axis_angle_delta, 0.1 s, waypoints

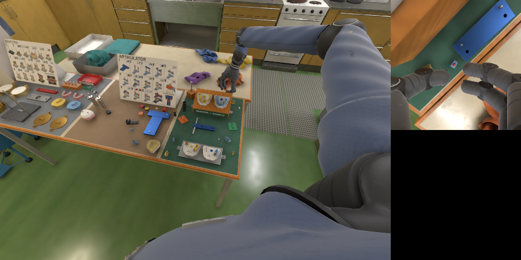R 897 -532 68, 6 17 -98, 99 15 8, 18, tips 0 -21 159, 15 20 160, -15 19 160. Base. Head -20 52. Camera 129 -35 773, 57 -21 -79, -34 -94 0

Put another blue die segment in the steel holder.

position: -0.1 0.0 -1.4; rotation: -0.46 -0.51 0.73 1.4; gripper: 1.8; thumb: 0.0 0.0 0.0; index: 0.0 -0.1 0.0; middle: 0.0 0.1 0.0
base: 0.0 0.0 0.0
head: 0.5 0.0
